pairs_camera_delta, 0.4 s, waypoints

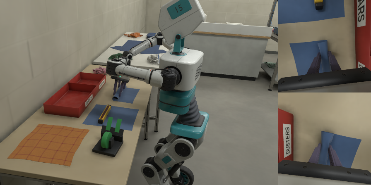R -137 -46 1855, -20 88 43, 97 25 -6, 31. L -160 11 1728, -21 88 44, -96 -26 6, 31. Base. Camera 770, 5 -91 -42

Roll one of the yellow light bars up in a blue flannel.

R: position x=-5 y=-2 z=-1 rotation rx=+2.4 ry=-6.3 rz=+12.8 grip=-3 | L: position x=-3 y=-2 z=-1 rotation rx=+2.3 ry=-6.0 rz=+12.2 grip=-3 | base forward=+0 left=+0 turn_left=+0.0
